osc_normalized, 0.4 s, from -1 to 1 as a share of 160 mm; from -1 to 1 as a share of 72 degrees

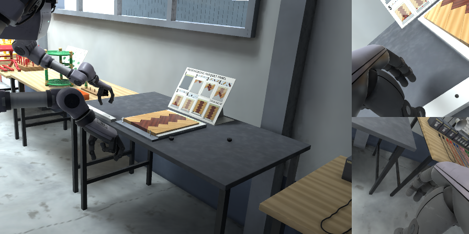R 292 -330 145, 0 0 -100, 100 0 0, 56, tips 15 11 124, 24 82 125, 5 82 125, -11 40 66, -27 38 59. L 317 517 92, 6 3 -100, -87 -48 -7, 44, tips 15 -17 124, 23 -76 126, 5 -77 125, -11 -40 66, -27 -38 59. Base. Camera 266 -1337 613, 23 92 -30, 97 -22 7

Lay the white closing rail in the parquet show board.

[0.000, 0.000, 0.000, 0.000, 0.000, 0.000, -0.17, 0.000, 0.000, 0.000, 0.000, 0.000, 0.000, 0.000, 0.000, 0.000, 0.000, 0.000, 0.000, 0.000, 0.000, 0.000, -0.215, 0.272, -0.063, -0.018, 0.034, 0.009, 0.08, 0.000, 0.000, 0.000, 0.000, 0.000, 0.000, 0.000, 0.000, 0.000, 0.000, 0.000, 0.000, 0.000, 0.000, 0.000, 0.000, 0.000, 0.000]
